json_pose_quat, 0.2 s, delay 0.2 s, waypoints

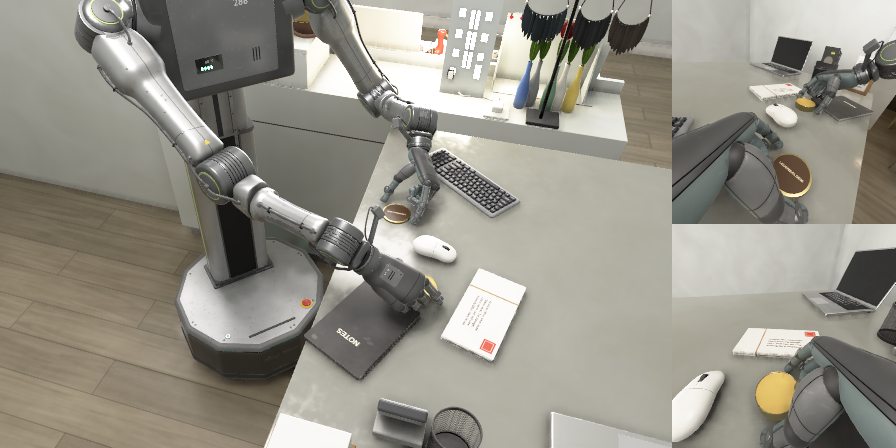R 780 164 20, -19 52 -83, 94 34 0, 62, tips 18 1 148, 18 110 149, 7 52 89, -12 48 79, -26 46 71. L 535 280 16, 12 -67 -73, -99 -17 0, 63, tips 18 -1 148, 18 -111 149, 8 -52 88, -12 -48 78, -26 -46 70. Camera 1367 -369 944, -64 35 -69, 48 88 1
{"right": {"position": [0.780, 0.164, 0.020], "rotation": [0.239, -0.550, -0.783, -0.166], "gripper": 0.062, "thumb": [0.018, 0.001, 0.148], "index": [0.018, 0.110, 0.149], "middle": [0.007, 0.052, 0.089], "ring": [-0.012, 0.048, 0.079], "little": [-0.026, 0.046, 0.071]}, "left": {"position": [0.535, 0.280, 0.016], "rotation": [0.235, 0.712, -0.600, 0.281], "gripper": 0.063, "thumb": [0.018, -0.001, 0.148], "index": [0.018, -0.111, 0.149], "middle": [0.008, -0.052, 0.088], "ring": [-0.012, -0.048, 0.078], "little": [-0.026, -0.046, 0.070]}}

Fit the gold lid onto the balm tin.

{"right": {"position": [0.780, 0.165, 0.020], "rotation": [0.244, -0.550, -0.781, -0.169], "gripper": 0.053, "thumb": [0.018, 0.008, 0.149], "index": [0.018, 0.104, 0.149], "middle": [0.007, 0.052, 0.088], "little": [-0.025, 0.047, 0.071]}, "left": {"position": [0.536, 0.280, 0.016], "rotation": [0.237, 0.710, -0.599, 0.285], "gripper": 0.051, "thumb": [0.018, -0.010, 0.148], "index": [0.018, -0.103, 0.149], "little": [-0.025, -0.046, 0.070]}}
